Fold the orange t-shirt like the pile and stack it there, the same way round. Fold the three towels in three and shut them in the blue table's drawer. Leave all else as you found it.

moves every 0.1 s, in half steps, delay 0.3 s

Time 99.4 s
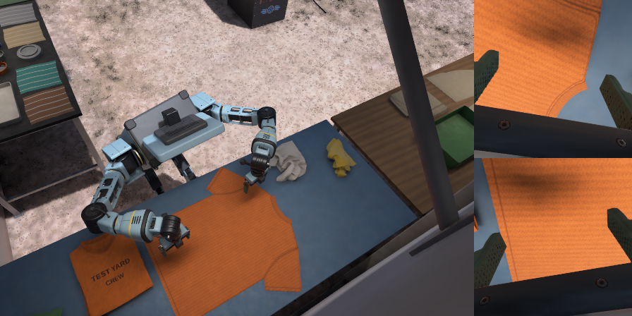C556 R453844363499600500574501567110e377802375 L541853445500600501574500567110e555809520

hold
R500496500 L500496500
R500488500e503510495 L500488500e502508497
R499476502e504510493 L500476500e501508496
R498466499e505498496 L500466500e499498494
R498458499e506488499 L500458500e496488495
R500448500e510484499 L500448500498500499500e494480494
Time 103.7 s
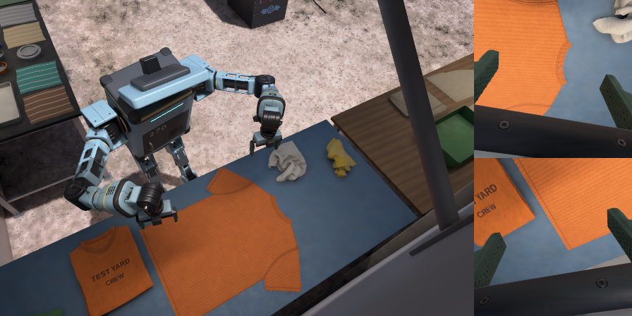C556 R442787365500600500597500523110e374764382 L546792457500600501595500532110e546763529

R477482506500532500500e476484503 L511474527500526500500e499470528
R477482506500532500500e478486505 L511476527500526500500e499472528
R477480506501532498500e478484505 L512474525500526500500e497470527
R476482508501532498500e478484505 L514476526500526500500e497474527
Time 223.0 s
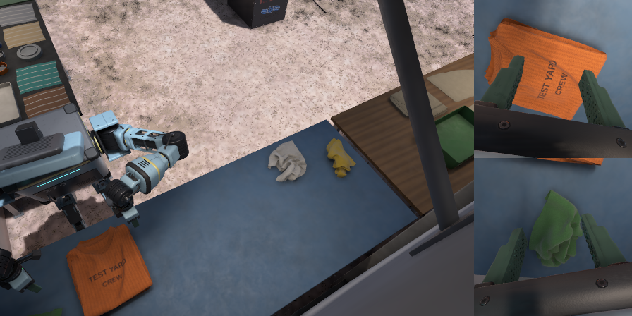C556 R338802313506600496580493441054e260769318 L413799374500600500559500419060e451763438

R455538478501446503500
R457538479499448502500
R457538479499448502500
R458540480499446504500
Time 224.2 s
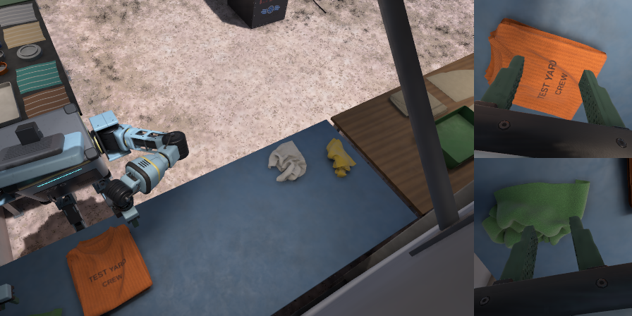C556 R311826299501600500589499547036e238784322 L413799373500600500559500419060e451762438

R467544485498448499500
R467546485498448499500 L500500500
R468546486500448500500
R471548486499446502500
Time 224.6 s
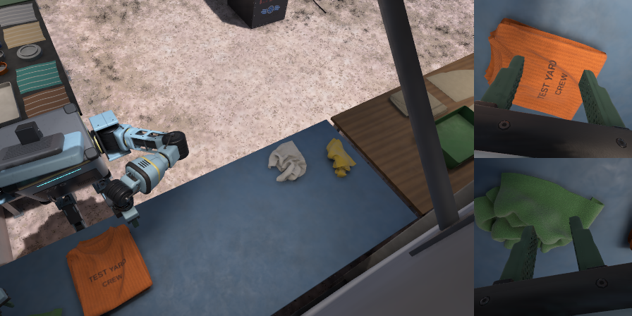C556 R304836296500600500563500577036e232787324 L413799373500600500559500419060e451763438

R471548486499448502500
R470550487500448500500e485506509
R470548487500448500500
R472548489500448500500
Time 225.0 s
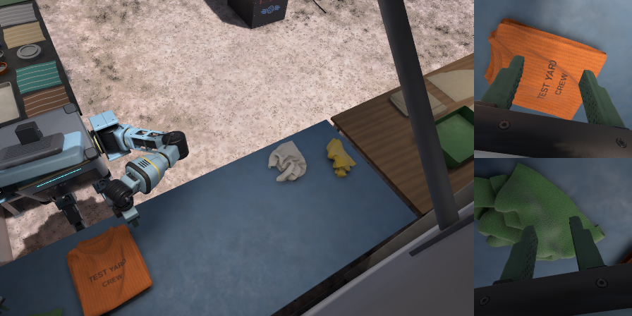C556 R297846293500600500528500596036e228791327 L413799373500600500559500419060e451763438

R474550488498448499500
R473554490498446499500
R475550491500448500500
R481540492500458500500
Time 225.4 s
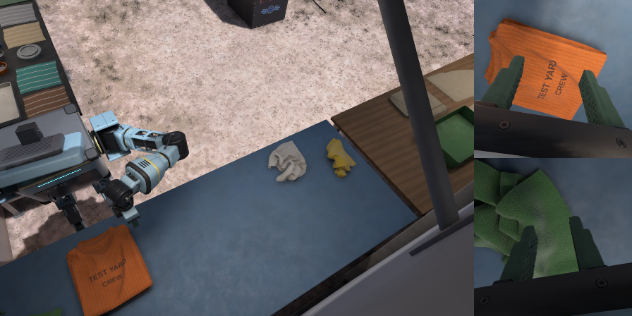C556 R291856290500600500489500599036e225793329 L413799373500600500559500419060e451763438

R489530495500470500500
R492516497
R498504499500496500500
hold
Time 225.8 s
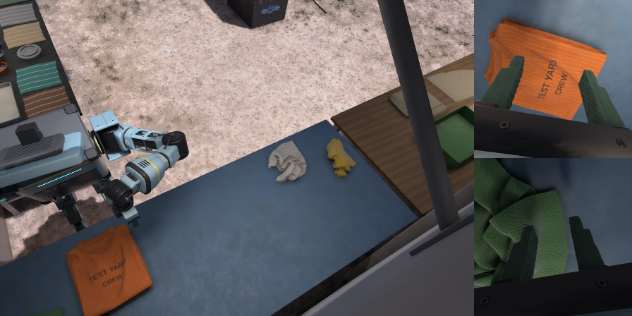C556 R286867288500600500454500589036e223796330 L413799373500600500559500419060e451763438

hold
hold
R501518498496500499500
R501538496492500497500
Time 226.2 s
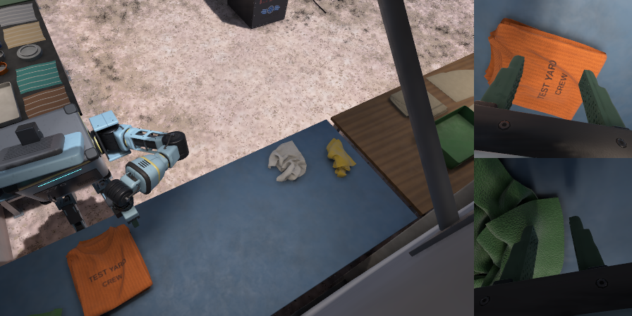C556 R285869287500600501448499585036e223796330 L413799373500600500559500419060e451763438

R498546496492500495500
R498540496492500495500
R498524499
R500508500
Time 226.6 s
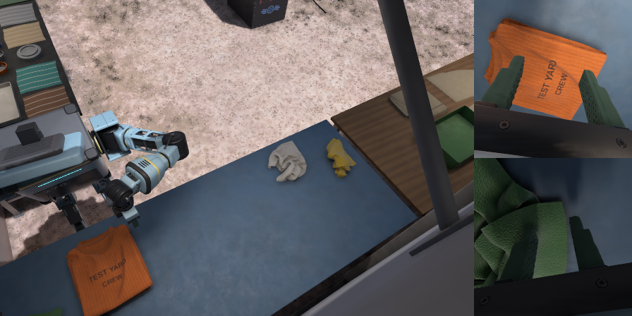C556 R285874287502600497448503585036e223798330 L413799373500600500559500419060e451763438

hold
hold
R500512500
R500522500e508500496
R500518500
